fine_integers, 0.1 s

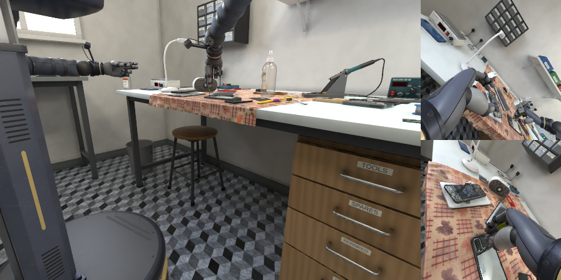R 553 -163 816, 12 8 -99, 82 55 14, 0, tips 16 39 123, 25 57 126, 6 51 123, -10 43 56, -22 42 51. L 470 230 905, 29 -96 0, -96 -29 0, 35, tips 15 -22 124, 24 -72 125, 6 -72 125, -10 -40 66, -22 -39 59. Base. Camera -283 -670 856, 82 49 -29, 52 -86 0
55340,-16298,81566,14432,27069,1943,0,1577,3941,12331,2461,5701,12566,566,5141,12274,-1012,4280,5583,-2191,4171,5129,46982,22960,90481,14223,-10568,14270,3488,1545,-2207,12413,2363,-7196,12524,604,-7195,12531,-975,-3993,6571,-2161,-3854,5926,0,0,0

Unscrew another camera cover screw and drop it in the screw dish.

55279,-16496,80666,14487,27123,1815,0,1590,5450,11727,2163,4650,12154,566,4845,12168,-1062,4239,5621,-2118,4084,5204,47130,22924,90406,14236,-10562,14253,3458,1557,-2207,12440,2359,-7149,12521,601,-7200,12528,-978,-3987,6569,-2138,-3901,5872,0,-3,5
